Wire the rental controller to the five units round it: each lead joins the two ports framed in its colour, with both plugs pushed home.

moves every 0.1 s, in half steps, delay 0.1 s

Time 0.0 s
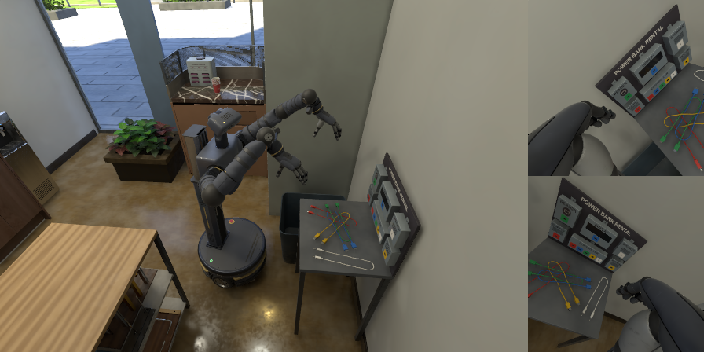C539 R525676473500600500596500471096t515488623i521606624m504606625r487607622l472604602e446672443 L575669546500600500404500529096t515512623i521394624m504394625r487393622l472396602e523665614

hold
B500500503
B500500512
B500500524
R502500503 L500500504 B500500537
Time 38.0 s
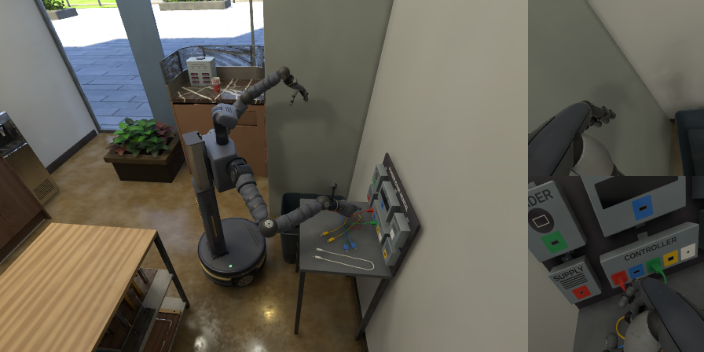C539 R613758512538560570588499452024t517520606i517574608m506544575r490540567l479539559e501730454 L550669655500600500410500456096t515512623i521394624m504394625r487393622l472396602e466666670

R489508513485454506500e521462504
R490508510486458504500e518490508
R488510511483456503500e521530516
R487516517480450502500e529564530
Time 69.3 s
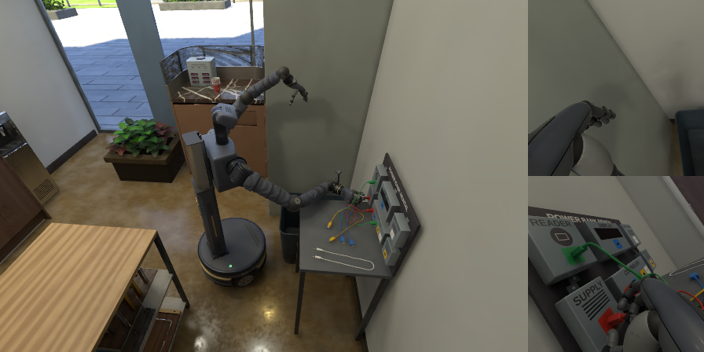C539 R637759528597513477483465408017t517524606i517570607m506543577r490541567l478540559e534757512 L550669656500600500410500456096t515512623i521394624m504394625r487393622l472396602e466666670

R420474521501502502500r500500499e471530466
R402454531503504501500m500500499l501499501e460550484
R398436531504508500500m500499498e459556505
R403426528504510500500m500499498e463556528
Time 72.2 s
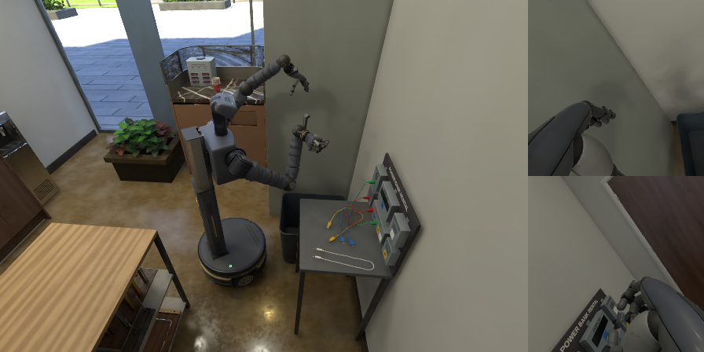C539 R579678542590516459463477410017t517524606i517569607m506543574r490541566l479539560e528745547 L550651655500600500410500456096t515512623i521394624m504394625r487393622l472396602e466647669

R500458500e499458498 L500458500e500458500
R500462500e499462498 L500462500e499460503
R500472500e494470494 L500472500e499466510
Le498482508
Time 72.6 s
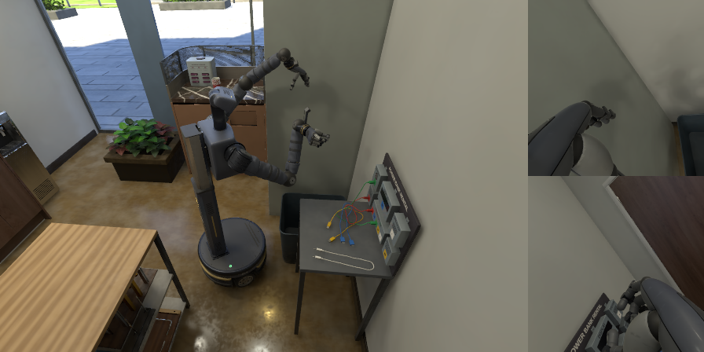C539 R579670542590516459463477410017t517524606i517569607m506543574r490541566l479539560e528737547 L550643655500600500410500456096t515512623i521394624m504394625r487393622l472396602e466639670

hold
R500500500 L501500502
hold
L499498498
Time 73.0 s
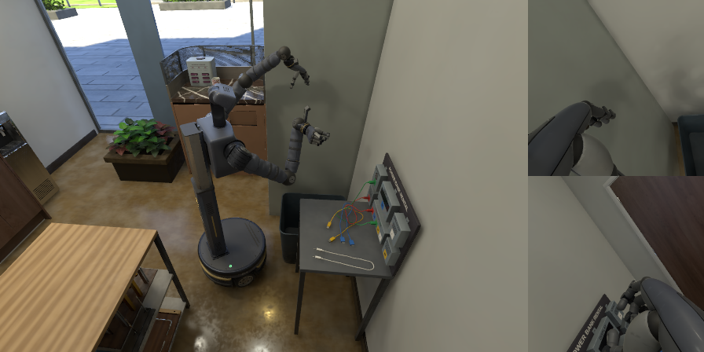C539 R579669542590516459463477410017t517524606i517569607m506543574r490541566l479539560e528737547 L550642655500600500410500456096t515512623i521394624m504394625r487393622l472396602e466638670

hold
B500500497
B500500491
R500500500 B500500482
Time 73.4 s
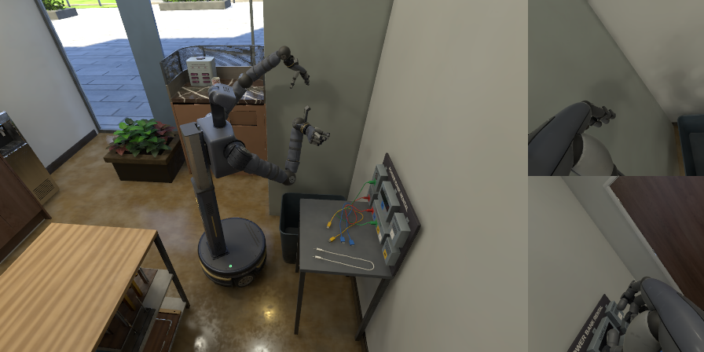C539 R578669541590516459463477410017t517524606i517569607m506543574r490541566l479539560e528737546 L551642655500600500410500456096t515512623i521394624m504394625r487393622l472396602e467638670

B500500474
R500500496 B500500466
R500500496 B500500459
L501500497 B500500453
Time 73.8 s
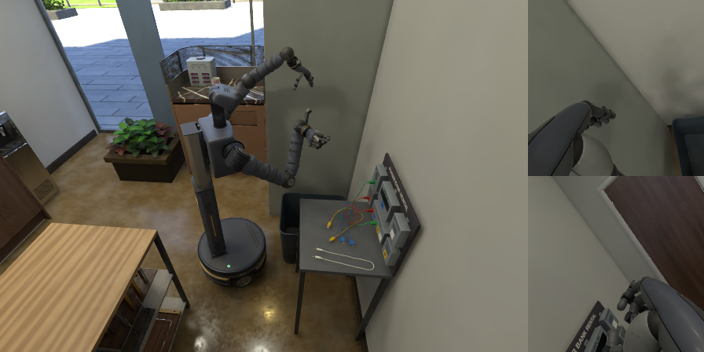C539 R576669528586516451455477413017t517524606i517569607m506543574r490541566l479539560e525737536 L557642644500600500407500464096t515512623i521394624m504394625r487393622l472396602e476638665

R499500498 B500500447
L501498497 B500500441
B500500436
B500500431
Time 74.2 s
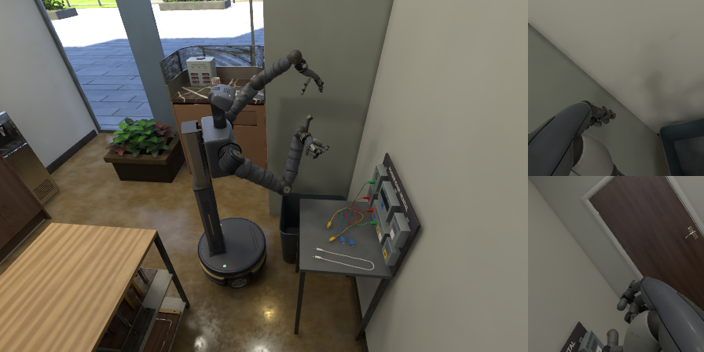C539 R567669504577516438442477422017t517524606i517569607m506543574r490541566l479539560e517737519 L568642621500600500402500479096t515512623i521394624m504394625r487393622l472396602e492638654

R498500497 L499500498 B500500427
L499500498 B500500423
B500500420
B500500417
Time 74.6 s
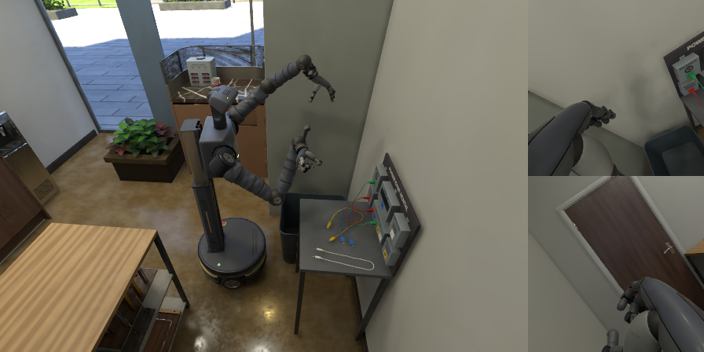C539 R549669474561516423426477437017t517524606i517569607m506543574r490541566l479539560e503737499 L576642588500600500400500501096t515512623i521394624m504394625r487393622l472396602e509638637

B500500416
B500500415
B500500415
B500500415
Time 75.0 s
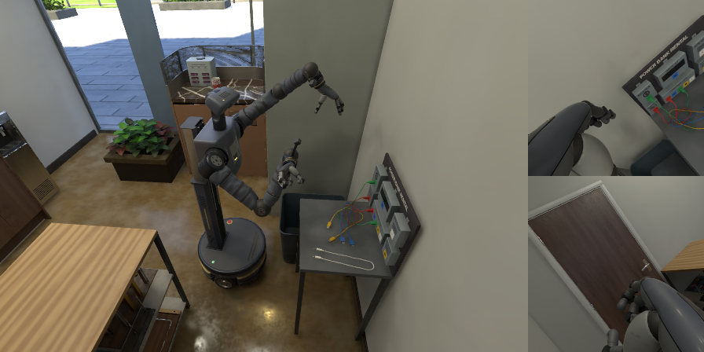C539 R521669445540516410413477457017t517524606i517569607m506543574r490541566l479539560e483737481 L576642549500600500404500526096t515512623i521394624m504394625r487393622l472396602e524638613

B500500416
B500500418
B500500421
B500500425
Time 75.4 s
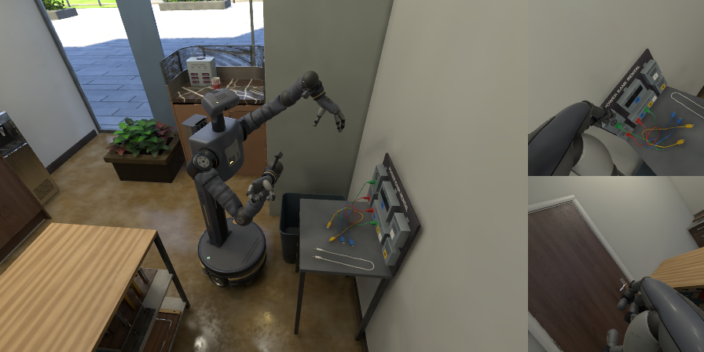C539 R487669425517516403405477480017t517524606i517569607m506543574r490541566l479539560e460737470 L566642512500600500413500549096t515512623i521394624m504394625r487393622l472396602e531638587

B500500429
R501498502 B500500433
B500500438
B500500444
